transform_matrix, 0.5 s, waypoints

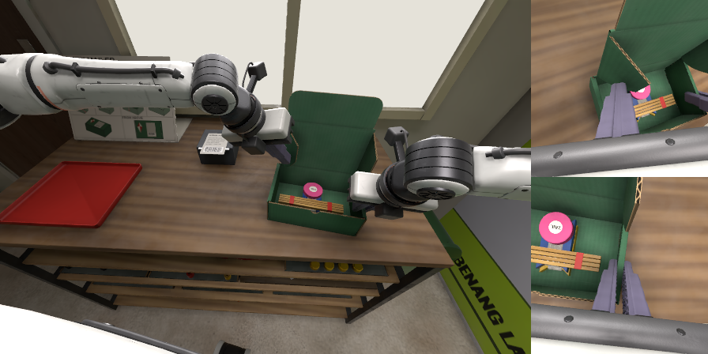R 486 -138 66, 45 1 -89, 3 -100 0, 9. L 529 62 146, 47 -36 -81, -15 -93 32, 0. Base. Camera 149 19 460, 69 17 -71, 24 -97 0
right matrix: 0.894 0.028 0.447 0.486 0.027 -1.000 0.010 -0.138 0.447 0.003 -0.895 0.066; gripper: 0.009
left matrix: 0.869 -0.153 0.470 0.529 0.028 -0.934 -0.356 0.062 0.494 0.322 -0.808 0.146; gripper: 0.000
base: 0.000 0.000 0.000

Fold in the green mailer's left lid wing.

right matrix: 0.894 0.031 0.447 0.485 0.028 -1.000 0.013 -0.136 0.448 0.001 -0.894 0.065; gripper: 0.000
left matrix: 0.855 -0.099 0.509 0.573 0.030 -0.970 -0.239 0.030 0.518 0.220 -0.827 0.146
